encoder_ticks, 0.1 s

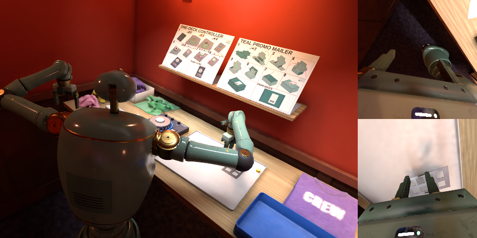R joints 123 95 -102 105 -131 121 -82, 391 -533 82, 0 1 -100, 77 -64 -1, 38. L joints 171 83 -130 122 165 -141 94, 366 399 199, 0 1 -100, 0 -100 -1, 110. Torso joints 227. Base. Camera -673 -365 826, 87 10 -49, 18 -98 11
3447,3130,889,3238,563,3425,1114,38,3990,2990,565,3433,3926,449,3117,110,227,0,0,2048

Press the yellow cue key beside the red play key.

3441,3146,895,3130,534,3427,998,38,3990,2989,564,3433,3925,450,3117,110,227,0,0,2048
